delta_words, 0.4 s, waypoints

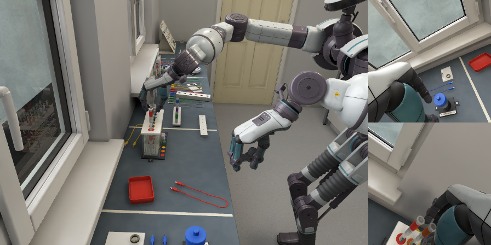R -116 541 1128, -11 99 6, -99 -11 8, 27, tips 21 35 153, 33 81 154, 9 82 155. L 188 469 636, 0 100 -1, 96 0 28, 15, tips 22 -34 153, 23 -83 155, 9 -54 93. Base. Camera 777, 2 48 88, 100 -4 0

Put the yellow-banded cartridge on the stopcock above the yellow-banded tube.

R left 1 up 48 away 4 tipaway 0 open 3t500498500i500501500m500501500 L right 0 open 1t500500500i500500500m500500500 B500500500
